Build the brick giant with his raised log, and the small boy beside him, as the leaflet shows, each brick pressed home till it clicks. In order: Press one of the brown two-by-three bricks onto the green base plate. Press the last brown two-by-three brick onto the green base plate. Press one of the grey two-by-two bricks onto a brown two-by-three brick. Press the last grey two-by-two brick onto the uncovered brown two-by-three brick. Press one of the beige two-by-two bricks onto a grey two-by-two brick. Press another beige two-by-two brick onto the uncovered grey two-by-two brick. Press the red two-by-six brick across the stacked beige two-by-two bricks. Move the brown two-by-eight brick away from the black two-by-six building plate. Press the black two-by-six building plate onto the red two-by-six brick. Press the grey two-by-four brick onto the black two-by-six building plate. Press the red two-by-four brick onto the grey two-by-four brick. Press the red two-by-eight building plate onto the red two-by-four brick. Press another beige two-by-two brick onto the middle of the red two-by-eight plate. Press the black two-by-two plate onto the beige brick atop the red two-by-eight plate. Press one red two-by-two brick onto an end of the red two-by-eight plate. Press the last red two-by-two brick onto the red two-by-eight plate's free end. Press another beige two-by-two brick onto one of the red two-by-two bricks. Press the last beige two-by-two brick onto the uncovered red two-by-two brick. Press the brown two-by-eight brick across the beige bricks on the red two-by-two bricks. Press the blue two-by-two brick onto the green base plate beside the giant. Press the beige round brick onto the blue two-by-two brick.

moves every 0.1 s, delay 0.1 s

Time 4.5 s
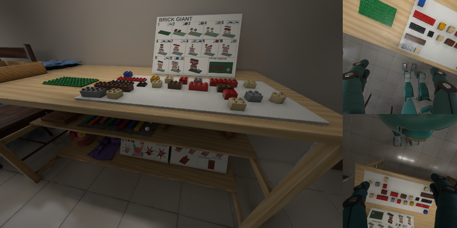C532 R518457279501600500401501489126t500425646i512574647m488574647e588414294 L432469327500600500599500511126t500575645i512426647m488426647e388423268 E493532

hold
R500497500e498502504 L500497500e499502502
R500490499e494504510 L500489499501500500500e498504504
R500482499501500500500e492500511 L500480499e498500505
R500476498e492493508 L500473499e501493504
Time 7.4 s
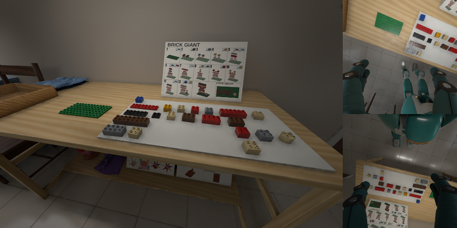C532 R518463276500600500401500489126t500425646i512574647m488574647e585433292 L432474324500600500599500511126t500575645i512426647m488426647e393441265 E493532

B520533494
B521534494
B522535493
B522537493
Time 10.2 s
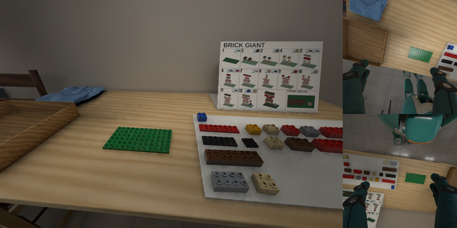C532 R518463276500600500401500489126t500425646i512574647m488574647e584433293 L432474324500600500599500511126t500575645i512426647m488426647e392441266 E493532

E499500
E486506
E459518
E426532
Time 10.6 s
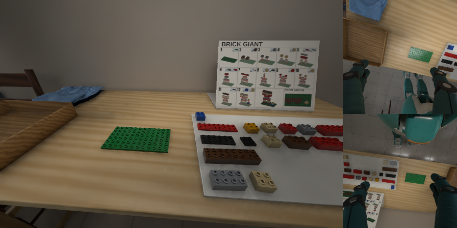C533 R517462276500600500401500486126t500425646i512574647m488574647e582433295 L429474322500600500599500514126t500575645i512426647m488426647e391441262 E492533

E403542
E398544
E413537
E445523
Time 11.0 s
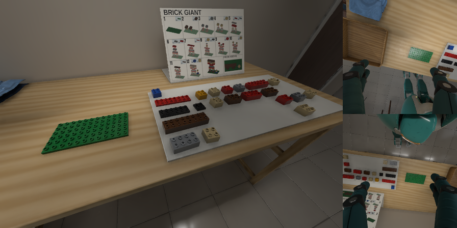C544 R494458280500600500417500445126t500425646i512574647m488574647e545428325 L396470284500600500584500555126t500575645i512426647m488426647e386437214 E466544

hold
hold
hold
hold
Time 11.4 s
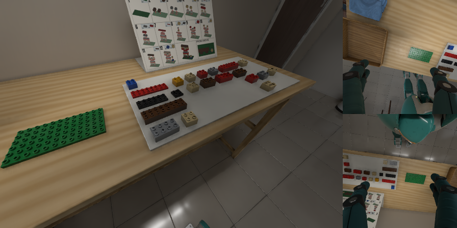C546 R489457280500600500422500437126t500425646i512574647m488574647e536428329 L391469274500600500578500563126t500575645i512426647m488426647e388436204 E461546

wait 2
R503505504t500504500i500496500m500496500e509498501 L496500492e499495490
R506510508500501500500t500512500i500488500m500488500e519495503 L492500483e498492479
R509515512500506500500e529493503 L488499474e497490470
R511519516500511500500t500510499i500490499m500490499e531498504 L484500466e497492464
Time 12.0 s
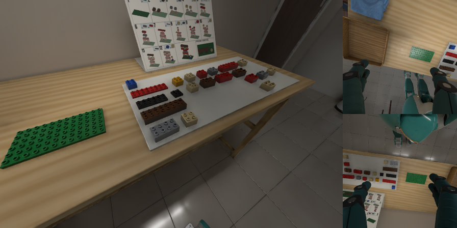C546 R491460282500600501421500439115t500433646i512565647m488565647e543426330 L389469269500600500578500562126t500575645i512426647m488426647e387433196 E461546

R513522520500515500500t500507500i500489500m500489500e531506506 L480499460e498496460
R514525522500517500500t500506500i500489500m500489500 L478501456e498501457
R515527522500518500500t500506500i500488500m500488500 L477501454e500502457
R515527522500518500500t500506500i500489500m500489500 L478500455e503500459
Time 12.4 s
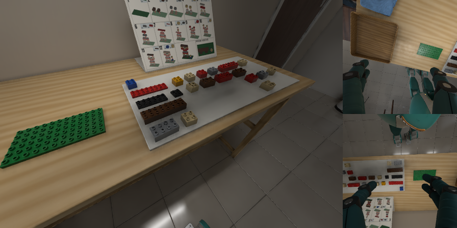C546 R496469289500600500410501455095t500442646i512554647m488554647e554429332 L381469254500600500578500563126t500575645i512426647m488426647e386432182 E461546

R515527522500518500500t500507500i500488500m500488500 L481500461
R515526522500519500500t500508500i500488500m500488500 L484499468
R515527522500519500500t500509500i500495500m500495500 L488501477
R515527523500518500500t500509500i500495500m500495500 L492500485
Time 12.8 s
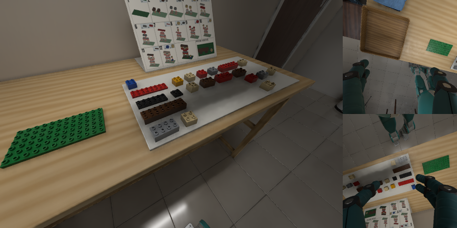C546 R504483300500600500401500486070t500451646i512538647m488538647e571436333 L372469235500600500578500563126t500575645i512426647m488426647e389433164 E461546

R515526523500518500500t500509500i500496500m500496500 L496500493
R516526522500518500500t500509500 L499500498
R516527522501518500500t500506499i500494499m500494499
R515527522501518500500t500502500i500499500m500499500
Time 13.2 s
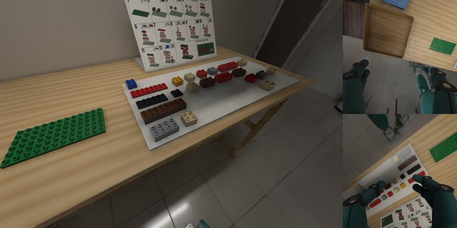C546 R511494310500600500401500514055t500462646i512534647m488534647e583440330 L370469232500600500578500563126t500575645i512426647m488426647e389433163 E461546

R515527522500518500500t500506499i500496499m500496499
R515527522500518500500t500501500i500502500m500502500
R515526522500518500500
R516526522500518500500
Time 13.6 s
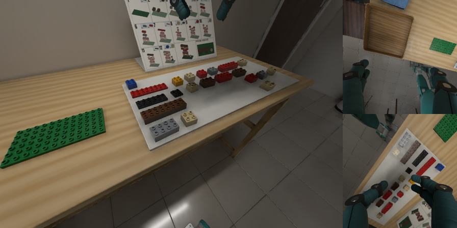C546 R516505318500600500407501537049t500466645i512532646m488532646e590442328 L370469232500600500578500563126t500575645i512426647m488426647e389433163 E461546

R516527522501518500500
R515527522501518500500
R515526522500518500500
R516527522500518500500
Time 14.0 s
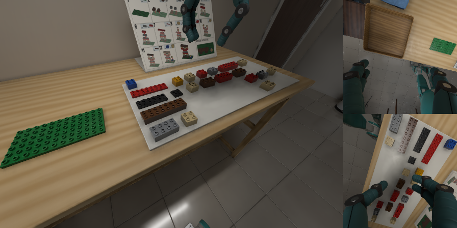C546 R524518329501600500423501564052t500465645i512534646m488534646e597444325 L370469232500600500578500563126t500575645i512426647m488426647e389433163 E461546

R516527522501519500500
R516527522501519500500
R515527522500518501500
R514527520500517500500
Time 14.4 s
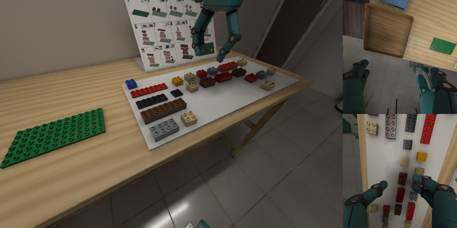C546 R530529337500600500442500581052t500465645i512534646m488534646e599446324 L370469232500600500578500563126t500575645i512426647m488426647e389433163 E461546

R511525515501513500500
R507522510501509500500
R504517506
R502512502500501500500
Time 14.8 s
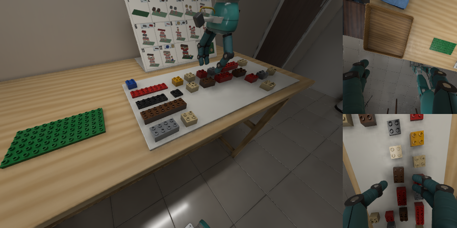C546 R535539344500600500459500591052t500465645i512534646m488534646e599450324 L370469232500600500578500563126t500575645i512426647m488426647e389433163 E461546

R500506500
hold
hold
hold
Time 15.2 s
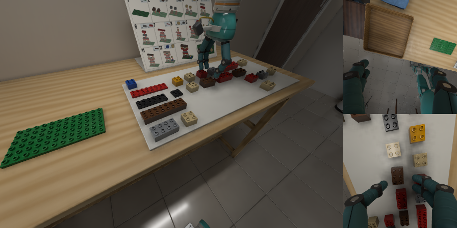C546 R535543345500600500460500592052t500465645i512534646m488534646e598451325 L370469232500600500578500563126t500575645i512426647m488426647e389433163 E461546

R501508498t500505500i500495500m500495500
R501516495500499500500
R500518496t500505500
R500515499t500505500i500495500m500495500
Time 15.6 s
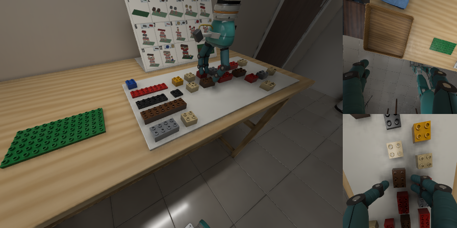C546 R535547343500600500459500591045t500469645i512530646m488530646e598453325 L370469232500600500578500563126t500575645i512426647m488426647e389433163 E461546

R500510500t500505500i500495500m500495500
R500505500t500505500
Rt500505500i500496500m500496500
Rt500505500i500496500m500496500
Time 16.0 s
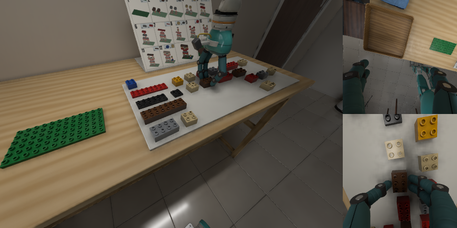C546 R535551343500600500459500591034t500475645i512525646m488525646e597455326 L370469232500600500578500563126t500575645i512426647m488426647e389433163 E461546

Rt500505500i500496500m500496500
Rt500499500i500499500m500499500
Rt500510497i500493498m500493498
Rt500521491i500485495m500485495
R500499500t500529486i500479492m500479492
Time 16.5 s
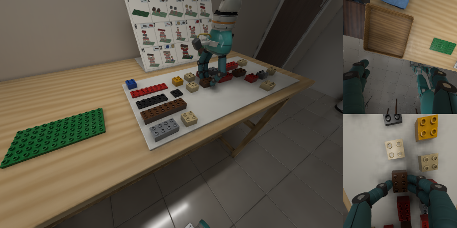C546 R535551343500600500459500591029t500477646i512523646m488523646e597455326 L370469232500600500578500563126t500575645i512426647m488426647e389433163 E461546

R500491500t500527487i500479492m500479492
R499481499500499500500i500478492m500477492
R492473496500493500500
R483472491500487500500
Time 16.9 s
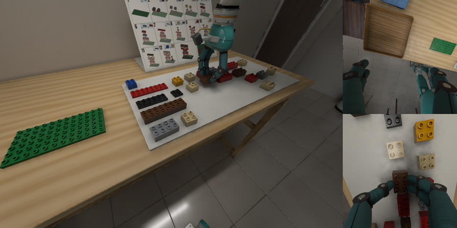C546 R535545343500600500458500591026t500480644i512522646m488522646e598452325 L370469232500600500578500563126t500575645i512426647m488426647e389433163 E461546

R470482484500483500500e484500509
R458495478500482500500
R453501476500482500500
R452502475500482500500
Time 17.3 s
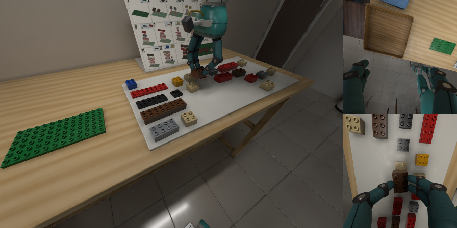C546 R520539335500600500436500577026t500480644i512522646m488522646e587456331 L370469232500600500578500563126t500575645i512426647m488426647e389433163 E461546

R452502475500481500500
R453503474500481500500
R453503475500482500500e452514510
R453503475500482500500e450511506
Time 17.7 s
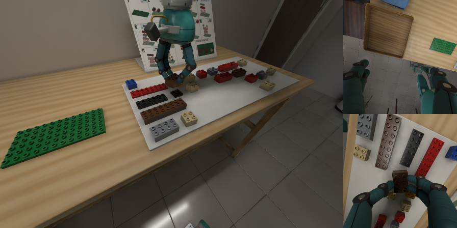C546 R500541324500600500417500556026t500480644i512522646m488522646e567464336 L370469232500600500578500563126t500575645i512426647m488426647e389433163 E461546

R453502475500482500500e449511503
R454502475500481500500
R454503474500481500500
R453501475500482501500
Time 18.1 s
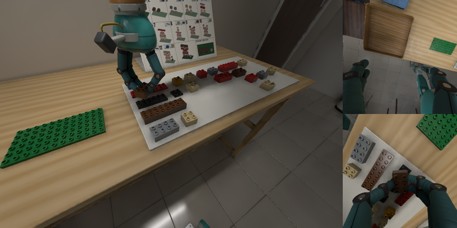C546 R482542315501600500406501533026t500480644i512522646m488522646e550468337 L370469232500600500578500563126t500575645i512426647m488426647e389433163 E461546

R453502475500482501500
R453503475500482500500
R453502475500482500500
R454502475500481501500e453501478
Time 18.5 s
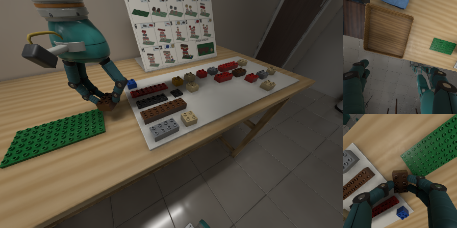C546 R460542304500600500400500506026t500480644i512522646m488522646e528472332 L370469232500600500578500563126t500575645i512426647m488426647e389433163 E461546

R454502475501481501500e455499475
R454502475501482501500e456501471
R454503475500482501500e458503467
R454502476500482501500e460501464
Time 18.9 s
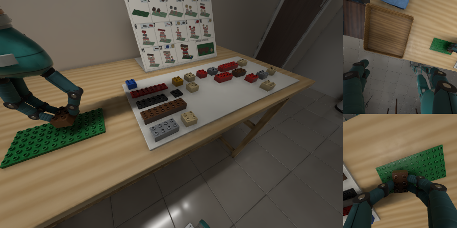C546 R440544293500600500402500478026t500480644i512522646m488522646e507472320 L370469232500600500578500563126t500575645i512426647m488426647e389433163 E461546

R460501479500485501500
R469502483500488500500
R480505489
R489508494501498501500
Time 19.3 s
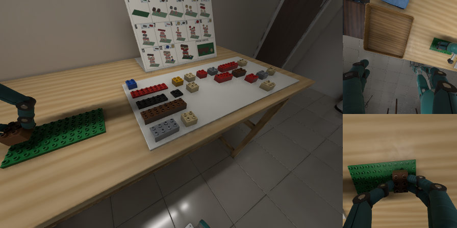C546 R422545284501600499410500456026t500480644i512522646m488522646e492473305 L370469232500600500578500563126t500575645i512426647m488426647e389433163 E461546

R496507498
R499503500t500525489i500477491m500477491
hold
hold
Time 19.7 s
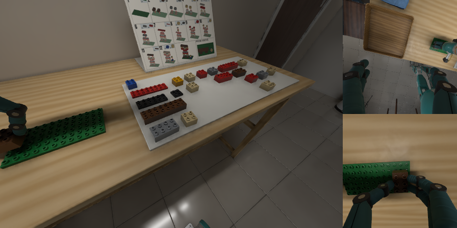C546 R419547282500600500411500454026t500480644i512522646m488522646e490475301 L370469232500600500578500563126t500575645i512426647m488426647e389433163 E461546

R503506501499500502500
R505512502498500503500
R504511502
R502507500
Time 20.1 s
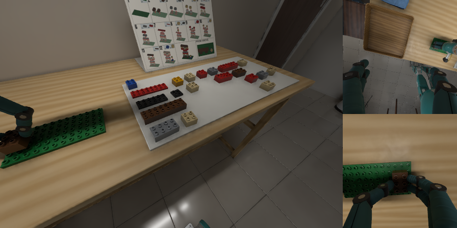C546 R420550283498600499411497454026t500480645i512522646m488522646e492477303 L370469232500600500578500563126t500575645i512426647m488426647e389433163 E461546

R500503500
hold
hold
hold
R499500499
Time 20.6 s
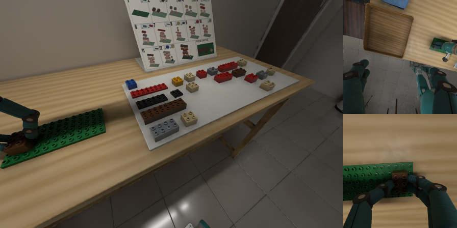C546 R421551283497600498411497454026t500480645i512522646m488522646e492478304 L370469232500600500578500563126t500575645i512426647m488426647e389433163 E461546

R499501499
R499502500
R500506500
R500509500
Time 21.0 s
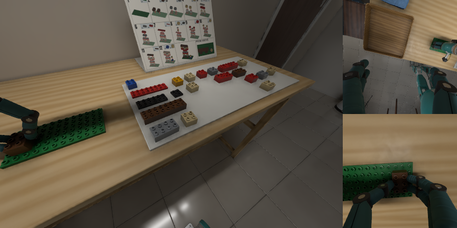C546 R421551283497600498411497454026t500480645i512522646m488522646e492478303 L370469232500600500578500563126t500575645i512426647m488426647e389433163 E461546

R500511500
R500513500
R500511500t500527488i500479493m500479493
hold
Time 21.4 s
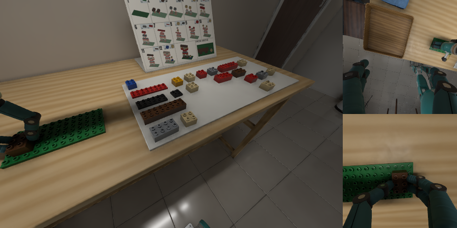C546 R420553283497600498411497454025t500479645i512521645m488522646e492479303 L370469232500600500578500563126t500575645i512426647m488426647e389433163 E461546

hold
R500505500t500514495i500489497m500489497
R500500500t500499500i500499500m500499500
R500499500t500498500i500501500m500501500
R500498500t500498500i500502500m500502500
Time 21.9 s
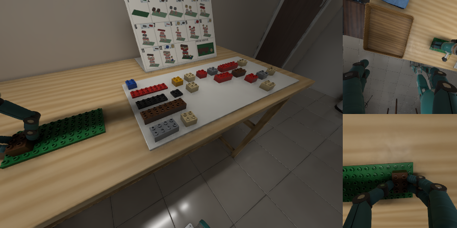C546 R421552283497600498411497454028t500477645i512523646m488523646e492478303 L370469232500600500578500563126t500575645i512426647m488426647e389433163 E461546

R501490501t500497500i500503500m500503500
R504482502500501500500t500492500i500508500m500508500
R515482508500504500500t500489500i500509500m500509500e512487519
R528488515500508500500e523490529
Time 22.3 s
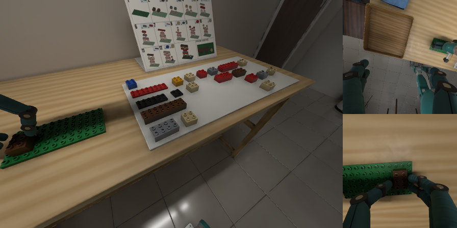C546 R422547283497600499411497455040t500472645i512528646m488528646e495475308 L370469232500600500578500563126t500575645i512426647m488426647e389433163 E461546

R539493521499512499500m500504500e533495535
R545497524499514499500e539498536
R547499525500515499500e542498533
R548499525500515499500e544497529
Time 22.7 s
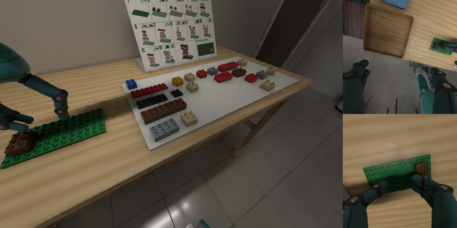C546 R440544293497600499404497473051t500465645i512533646m488533646e511473323 L370469232500600500578500563126t500575645i512426647m488426647e389433163 E461546

R548498525499515499500t500500501e546496526
R547499525499515499500
R547499526499515499500i500501500
R547498526499515499500
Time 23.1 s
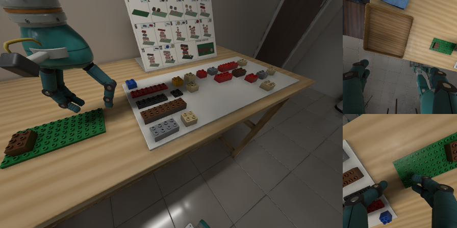C546 R458543302497600500400497493052t500465645i512533646m488533646e527471331 L370469232500600500578500563126t500575645i512426647m488426647e389433163 E461546

R547498525500515499500
R548499525500514499500
R548499525500514499500e550487505
R547498526499515499500
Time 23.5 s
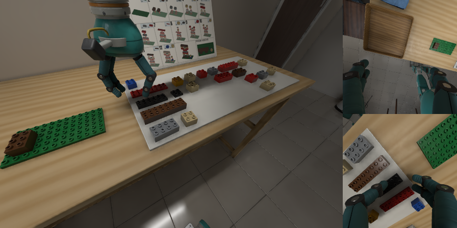C546 R479542313498600500401498515052t500465646i512534646m488533646e550469337 L370469232500600500578500563126t500575645i512426647m488426647e389433163 E461546

R547498526499515499500
R548499525500515500500
R548498525500515500500
R548498525500514499500
